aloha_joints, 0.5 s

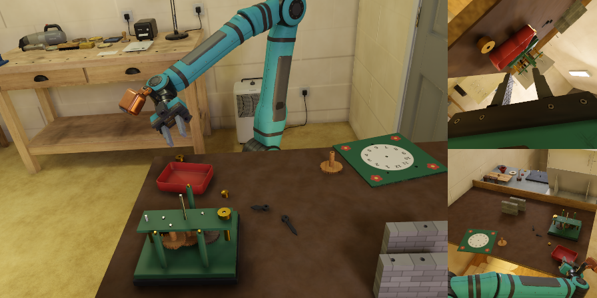R joints 47 -18 130 79 70 -75, 512 -182 986, 84 45 -30, -25 82 52, 37. Base. Camera 1335 164 1453, -83 -21 -51, -19 98 -10
[0.820, -0.315, 2.275, 1.379, 1.219, -1.314, 0.34, 0.000, 0.000, 0.000]

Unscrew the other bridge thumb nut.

[0.579, -0.301, 2.039, 0.923, 1.058, -0.085, 0.34, 0.000, 0.000, 0.000]
